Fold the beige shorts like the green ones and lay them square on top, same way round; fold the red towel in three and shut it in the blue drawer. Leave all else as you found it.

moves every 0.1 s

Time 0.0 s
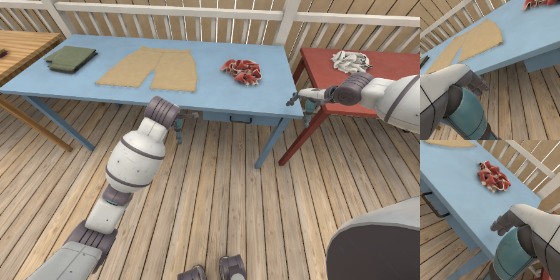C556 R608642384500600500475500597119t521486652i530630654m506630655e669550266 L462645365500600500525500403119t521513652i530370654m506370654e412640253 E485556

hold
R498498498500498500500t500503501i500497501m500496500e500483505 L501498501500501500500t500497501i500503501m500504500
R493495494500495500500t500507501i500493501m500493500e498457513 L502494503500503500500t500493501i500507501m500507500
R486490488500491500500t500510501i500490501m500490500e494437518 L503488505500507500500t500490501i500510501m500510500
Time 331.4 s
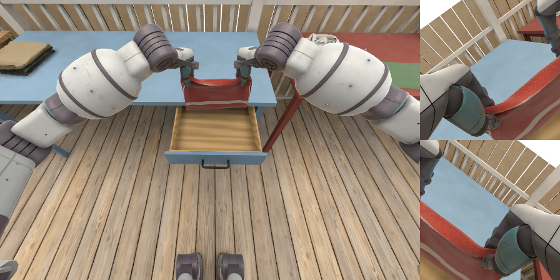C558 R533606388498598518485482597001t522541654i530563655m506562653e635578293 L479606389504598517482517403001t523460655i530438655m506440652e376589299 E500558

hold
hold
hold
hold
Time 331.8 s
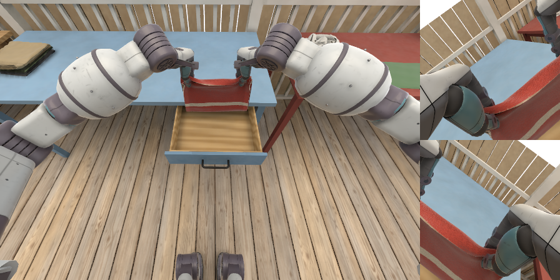C558 R533606388498598518485482597001t522541654i530563655m506562653e635578293 L479606389504598517482517403001t523460655i530438655m506440652e376589299 E500558

hold
hold
hold
hold
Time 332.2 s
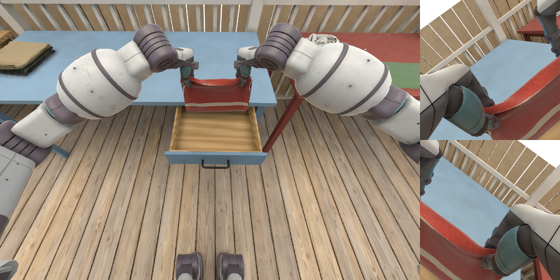C558 R533606388498598518485482597001t522541654i530563655m506562653e635578293 L479606389504598517482517403001t523460655i530438655m506440652e376589299 E500558

hold
hold
hold
hold
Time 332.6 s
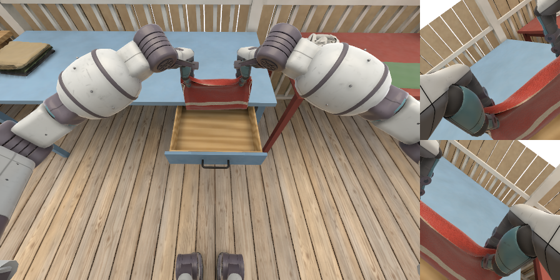C558 R533606388498598518485482597001t522541654i530563655m506562653e635578293 L479606389504598517482517403001t523460655i530438655m506440653e376589299 E500558

hold
hold
hold
hold
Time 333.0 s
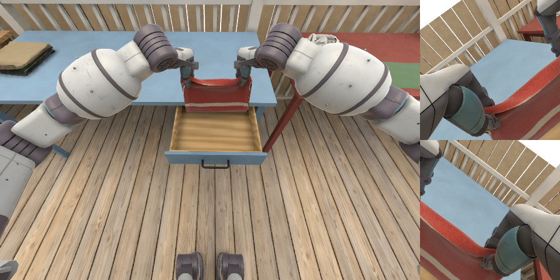C558 R533606388498598518485482597001t522541654i530563655m506562653e635578293 L479606389504598517482517403001t523460655i530438655m506440652e376589299 E500558

hold
hold
hold
hold
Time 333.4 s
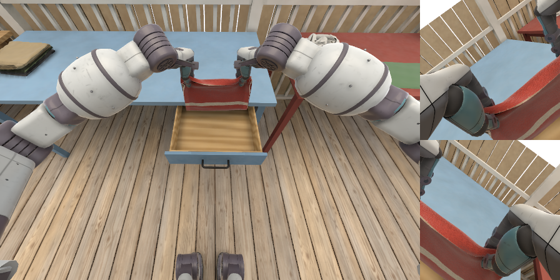C558 R533606388498598518485482597001t522541654i530563655m506562653e635578293 L479606389504598517482517403001t523460655i530438655m506440652e376589299 E500558

hold
hold
hold
hold
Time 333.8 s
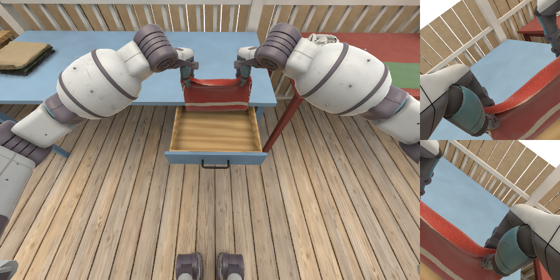C558 R533606388498598518485482597001t522541654i530563655m506562653e635578293 L479606389504598517482517403001t523460655i530438655m506440652e376589299 E500558

hold
hold
R500504500 L500503500
R501508501 L500508500
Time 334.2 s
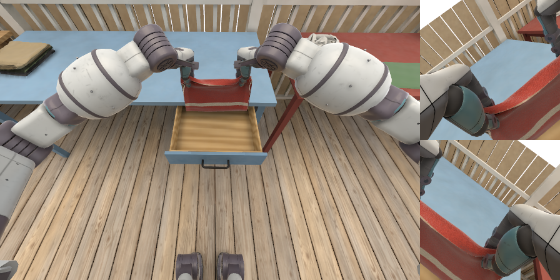C558 R533606388498598518485482597001t522541654i530563655m506562653e635579293 L479606389504598517482518403001t523460655i530438655m506440652e376590299 E500558

R501514502 L501514501
R502518503 L501518503e501504497
R502523504 L502522505e501505497
R502524506 L502524506
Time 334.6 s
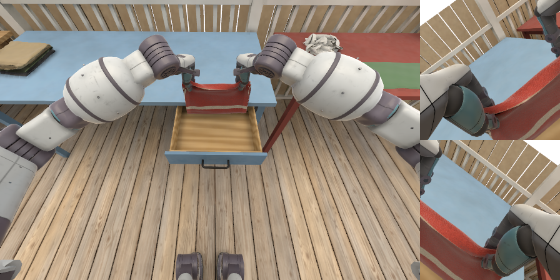C558 R533612389498598518485482597001t522541654i530563655m506562653e635582292 L479612390504598517482517403001t523460655i530438655m506440652e376592298 E500558

R501525509 L502526509
R502524512 L501524512
R502524513 L501524513
R502524512e496506501 L501524512
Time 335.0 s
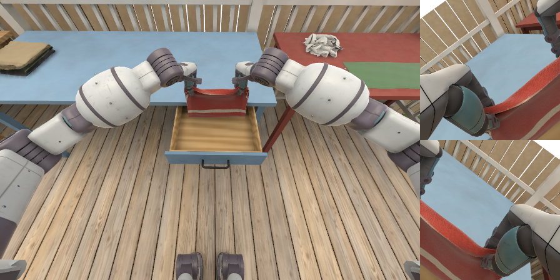C558 R534624394498598517485482597001t522541654i530563655m506562653e633586291 L480624395504599517481517403001t523460655i530438655m506440652e379596297 E500558

R501524507 L501525507
R500525500 L500525500
R500524493 L500523493e498507492
R500521488 L499521487
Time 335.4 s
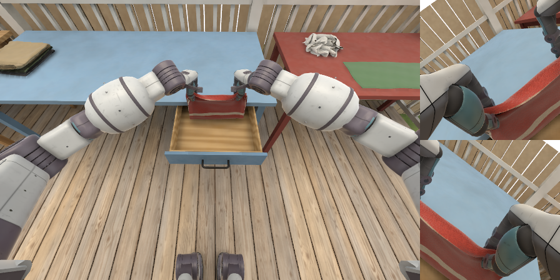C558 R534634394498598517485482597001t522541654i530563655m506562653e632589289 L480634395504599517482517403001t523460655i530438655m506440652e379600294 E500558

R500517482 L499517482
R500515477 L500515477
R500514476499500500500 L500514476
R501515477e507503489 L500515477499500501500
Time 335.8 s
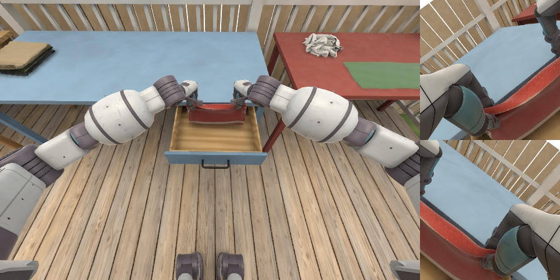C558 R534640386498598518485482597001t522541654i530563655m506562653e635593284 L480640387504598517481518403001t523460655i530438655m506440652e377603289 E500558

R500516478 L499516478
R500517479499500499500 L500516479498500500500
R500517480498500499500 L499517480e494504489
R500517480 L500517480498500500500e494503490
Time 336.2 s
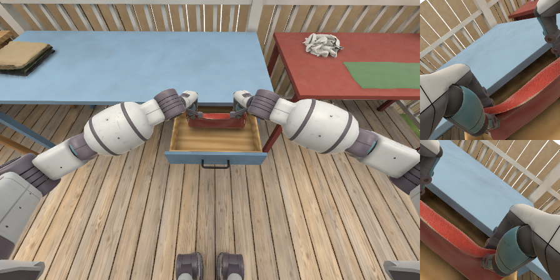C558 R534647377498599516485484597001t522541654i530563655m506562653e637595280 L480647378503599516482516403001t523460655i530438655m506440652e374606284 E500558

R500517481498500500500 L500518480
R500519480498500500500 L500518480498500501500
R500519481498500500500 L500519481
R499520481497500499500 L500519482498500501500
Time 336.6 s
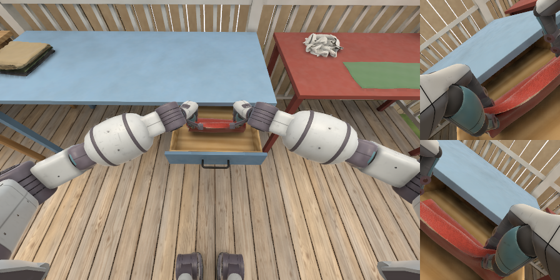C558 R534655369498599514485486598001t522541654i530563655m506562653e638598275 L480654370503599514482514403001t523460655i530438655m506440652e373609279 E500558

R500519482 L499519482
R500519482498500499500e502503493 L499518481497501500500
R500519481497500500500 L499519481497501500500
R500518483497500500500 L500519482497500501500
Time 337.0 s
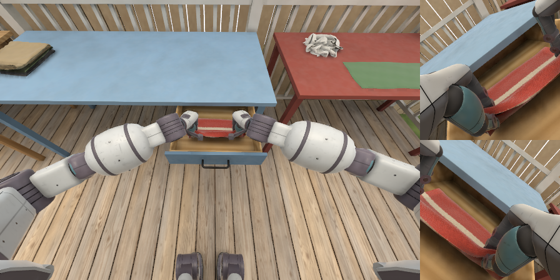C558 R534662361499599511485489598001t522541654i530563655m506562653e639600272 L479662362502599511481511402001t523460655i530438655m506440652e372611274 E500558

R500519484497500499500 L500518484e499504493
R500516487497500499500 L501515486498500501500
R500512490 L500511490498500500500
R500509493 L500509493498500500500
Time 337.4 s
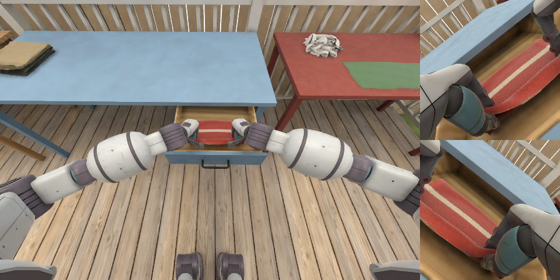C558 R534669356499600508485492599001t522541654i530563655m506562653e639602269 L479669356502600508481508402001t523460655i530438655m506440652e371613272 E500558

R500504496499500500500
L500502499
hold
hold
hold
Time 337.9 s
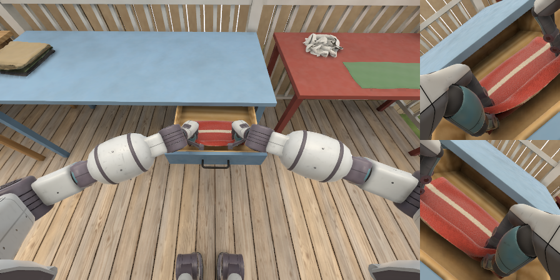C558 R533670355499600507485493599001t522541654i530563655m506562653e639603269 L479670356501600507481507402001t523460655i530438655m506440652e371613271 E500558

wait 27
Rt504536485i499479490m501495496 Lt503463485i499520491m501504497
Rt501515494i500502499m500509500 Lt500484494i500500498m500490501
Rt500492499i500518501m500518501 Lt499508499i500479500m500478502
Rt499484499i500522500m500522501 Lt499515499i501474499m500474502
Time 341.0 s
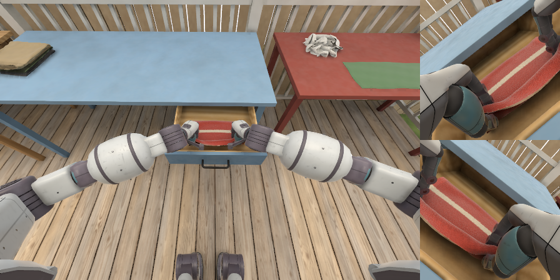C558 R533670355499600507485493599012t522541653i530573656m506574654e639603269 L479670356501600507481507402012t522459653i530427655m506426654e371613271 E500558

Rt500480500i500523499m500521501 Lt500519500i500475499m500476501
Rt500488500m500513500 Lt500512500i500487500m500489501
Rt500497500i500506499m500505500 Lt500503500i500497500m500497500
Ri500499500
Ri500498500 Li500502500
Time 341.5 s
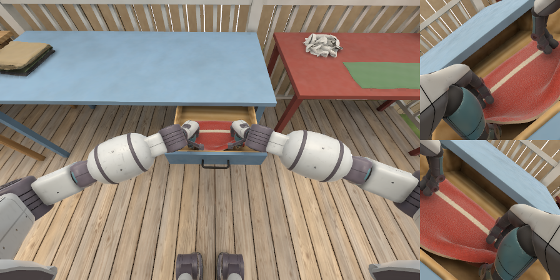C558 R534670355499600507485493599043t521526653i530590655m506590654e639602269 L479670356501600507481507402044t522474653i530410654m506410654e371613271 E500558

hold
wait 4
R500499500 L500498500
R500496500 L500496499
R501492499 L500492498
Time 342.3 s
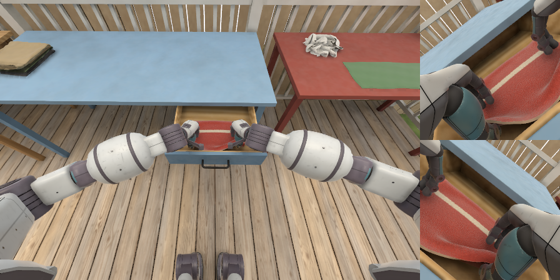C558 R534669354499600507485493599043t521526653i530589655m506590654e639602269 L479669355501600507481507402043t522474653i530411654m506410654e371613271 E500558

R500489497501500500500 L500490497
R500486496 L499486497501500500500
R500484495502500500500 L499483496502500500500
R501481495502500500500e507491500 L499481495502500499500
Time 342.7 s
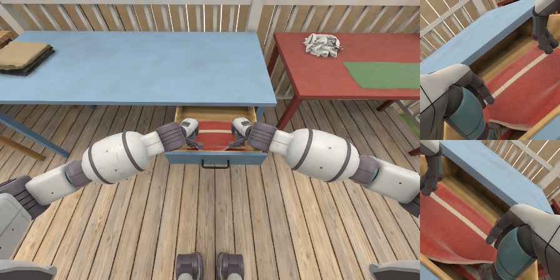C558 R534663353499600509485491598043t521526653i530589655m506590654e640601268 L479663354502600509481509402043t522474653i530411654m506410654e370612271 E500558

R501481493502500501500 L499481494502500499500e493493500
R502480494503500501500 L498480494502500500500e492492500
R502481494503500500500 L497480495503500500500e493493499
R503480495503500500500 L497480496503500500500e493494498
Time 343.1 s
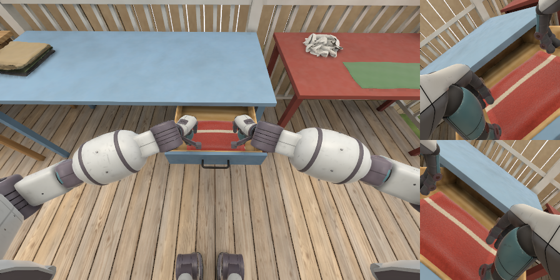C558 R534655351498599513485487598043t521526653i530589655m506590654e643597267 L478655352502599513481513403043t522474653i530411654m506410654e367609271 E500558

R504481496502500500500 L496481496503500499500e493494498
R504482497502500500500 L496482497e493494498
R503485497502500500500 L496486497502500500500e494494498
R502488498502500501500 L497488498502500500500
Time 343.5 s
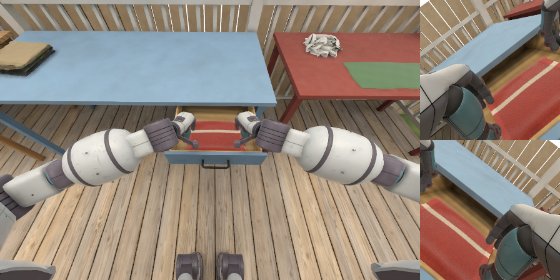C558 R536648350498599516485484598043t521526653i530589655m506590654e646594266 L477648351503599516481516403043t522474653i530411654m506410654e364607270 E500558

R502493498 L498492498
R502496499501500500500 L498495499
R501498500
L500500500
hold
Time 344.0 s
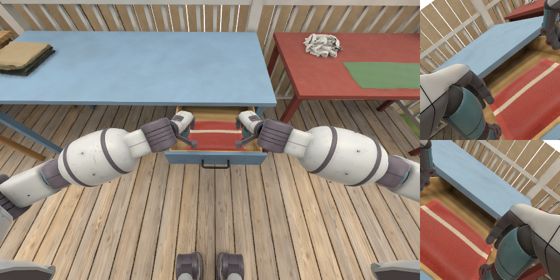C558 R536646349498598518485482597043t521526653i530589655m506590654e647593265 L476646350503599516481517403043t522474653i530411654m506410654e363606269 E500558

Rm500501500 L500500500501500500500
R500500498501500500500t500503500i500496500m500497500 L498500500
R500499495502500500500t500504500i500495500m500496500 L495499499
R500499491505500501500t500504500i500495500 L491498499501500500500
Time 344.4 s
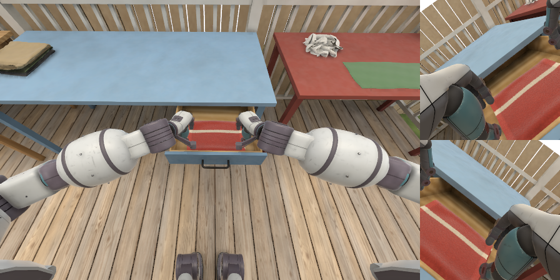C558 R536646348498598519485481597038t521528653i530586655m506588654e647594264 L475646350503598517481518403043t522474653i530411654m506410654e363605269 E500558

R500500487507501501500t500504500i500495500m500496500 L488497499
R499501483509501501500t500504500i500495500m500496500 L484496498502501499500
R499500480510501501500t500504500i500495500m500496500 L480495498502501499500
R500500477512501502500t500504500i500495500m500496500 L476495498502500499500
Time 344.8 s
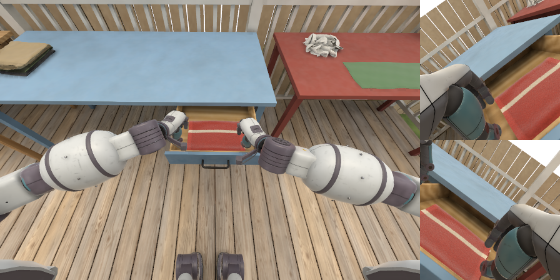C558 R536645341496595532487468594027t522533653i530580655m506582654e649596257 L468644350504598520481520404043t522474653i530411654m506410654e357601264 E500558

R500501474514502502500t500504500i500495500m500496500e506508473 L474495498503500499500e478479484
R499503472515502502500t500504500i500495500m500496500 L473495498503501500500
R499504471516501502500t500504500i500495500m500496500 L472496498503501500500
R499507470516501501500t500504500i500495500m500496500 L472497498503500499500
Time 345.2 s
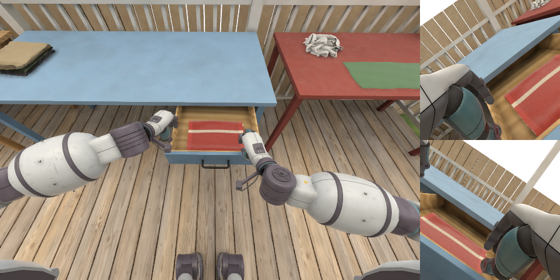C558 R536646331494586551490448585017t522538653i530574655m506578654e651600245 L457642349505597524480525405043t522474653i530411654m506410654e348592257 E500558

R499510470515501501500t500504500i500495500m500496500 L471498497503500499500
R499514471515501502500t499504500i500495500m500496500e497513473 L472497498503501499500
R499518473516501502500t499504500i500494500m500496500e496513476 L472498498503501500500
R499523477516501501500t500504500i500494500m500496500 L472498498503500500500
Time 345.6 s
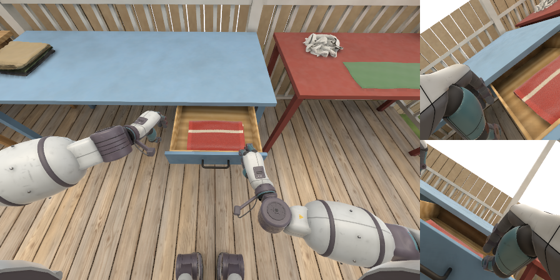C558 R535650320493572569493431572007t521543653i530568655m506573654e650604234 L445641348506596528480529406043t522474653i530411654m506410654e340582248 E500558

R499528481515502501500t500505500m500496501 L471499498503500499500
R499531485514502501500t500505500m500496500 L473499497
R499530490513502501500t500505500m500495500 L475500498502501499500
R499527497512501501500t500505500m500495500 L478499499
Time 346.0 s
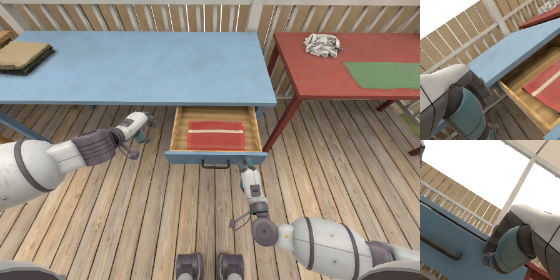C558 R534662315494557582495418557000t521548653i530565655m506567654e645613227 L435640348508595531479532408043t522474653i530411654m506410654e335572240 E500558

R500524503510501501500t500501500m499500500e486516501 L481501499502500500500
R500519507507501500500t501510496i500493497m500498498 L486500499
R500514508505501500500t502522491i499485493m500494496 L490500499501500500500
R500509505503501500500t504533485i499478489m501489495 L494500499
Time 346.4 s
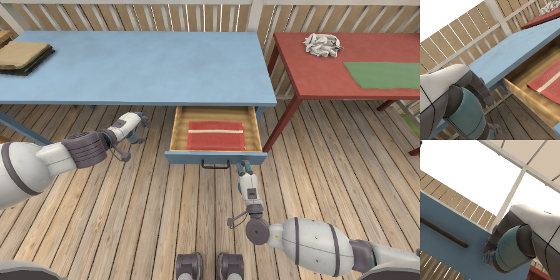C558 R534668318494549587496413549000t520552652i529564654m506563652e640618227 L429640347508594533479534408043t522474653i530411654m506410654e332567236 E500558

Rt504525490i499483492m501493497
R500501501t503516494i500488495m500498500 L499500500
Rt502508497i501493498m500501501
Rt501500499i501498499m499503501
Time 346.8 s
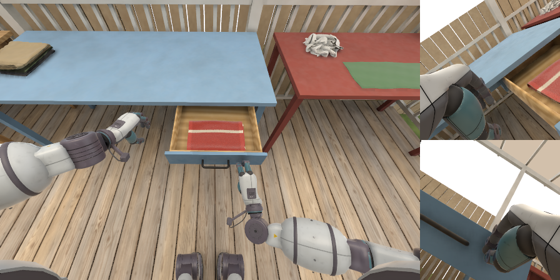C558 R534669318495548587496413548000t520553652i530565655m506563653e639619227 L428640347508594533479534408043t522474653i530411654m506410654e332566236 E500558

Rt500497500i501500500m500503502
Rm500503501
R500500503
R500500507501500500500t501507497i500495498m500498499
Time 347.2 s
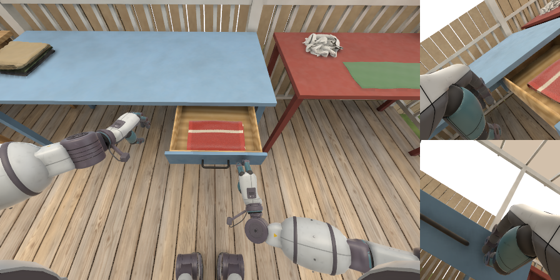C558 R534669319495548587496412548000t520550652i531565655m506566654e639619227 L429640347508594533479534408043t522474653i530411654m506410654e332566236 E500558

R500501511t503520492i499486494m500493497
R501501513502500500500t505531485i498479490m501489495
R501501516t504523490i498484493m501493497
R501501519502501500500t503514494i499490496m500498499
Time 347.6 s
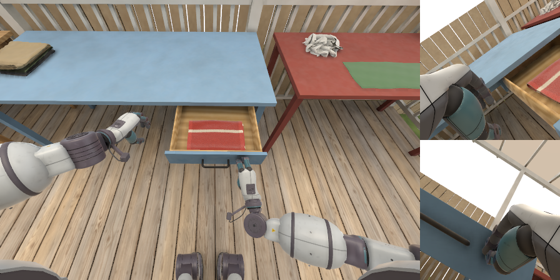C558 R535669324495546589496411546000t519554650i531562653m506561653e638620229 L429640347508594533479534408043t522474653i530411654m506410654e332566236 E500558

R501502527503501501500t502507497i501495498m500501500
R501502531503500501500t501500499i500502500m499504501e493504516
R501503534503500500500t500496501i500505502m499505502e492503519
R501503536503501500500t500496500
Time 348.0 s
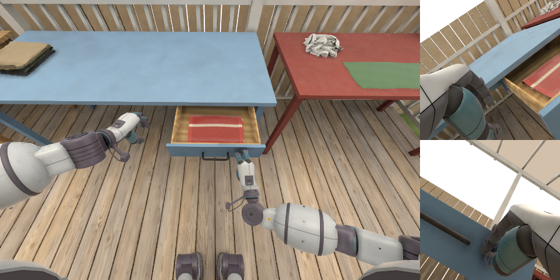C558 R535670334495542591497409542000t519550651i531562653m505563653e635622234 L429640347508594533479534408043t522474653i530411654m506410654e332566236 E500558

R501503537503501500500
R501503538503501500500
R502503539503500500500m500503501
R502503539503500500500t501507498i501500500m501500500
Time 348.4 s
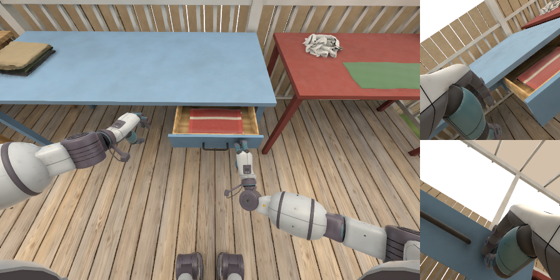C558 R535670348495537593498407537000t519548650i531562654m505564653e631625240 L429640347508594533479534408043t522474653i530411654m506410654e332566237 E500558

R501503539503501500500t503520493i500492496m501496498e487505521
R501504539503501500500t505531486i498484491m501492496e486505522
R501504539503501500500t504522491i499490495m500495498e486505521
R502504539503501500500t503513494i501495497m500498499e486505520
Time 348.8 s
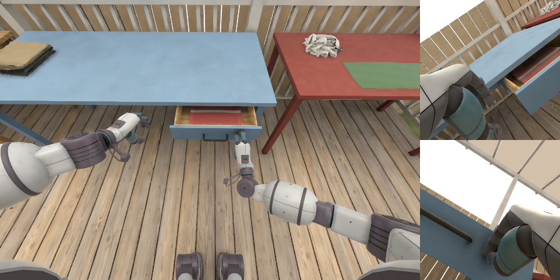C558 R535671361496533594498405533000t517553649i530560652m506563652e626627248 L429640347508594533479534408043t522474653i530411654m506410654e332566236 E500558

R502503539503501500500t503506497i504499500m500500501
R502502539t501498500i501505502m499503502
R502502539502500500500t500494502i500508504m499505503
R502502539503500500500
